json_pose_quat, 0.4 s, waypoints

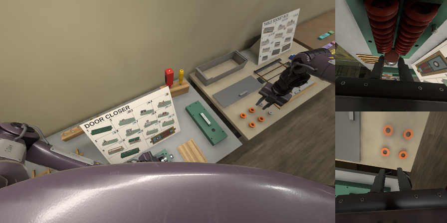R 496 -491 180, 0 0 -100, -71 -71 -1, 26. L 245 23 52, 36 -61 -71, 86 51 0, 30. Base. Head 0 60. Camera 122 -2 769, 50 0 -87, 0 -100 0
{"right": {"position": [0.496, -0.491, 0.180], "rotation": [0.003, -0.924, 0.382, -0.001], "gripper": 0.026}, "left": {"position": [0.245, 0.023, 0.052], "rotation": [0.332, 0.458, 0.802, -0.191], "gripper": 0.030}, "base": [0.000, 0.000, 0.000], "head": [0.000, 1.049]}

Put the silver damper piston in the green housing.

{"right": {"position": [0.496, -0.490, 0.179], "rotation": [0.000, -0.924, 0.384, 0.000]}, "left": {"position": [0.245, 0.024, 0.040], "rotation": [0.332, 0.458, 0.803, -0.189], "gripper": 0.000}, "base": [0.000, 0.001, -0.001], "head": [-0.005, 1.031]}
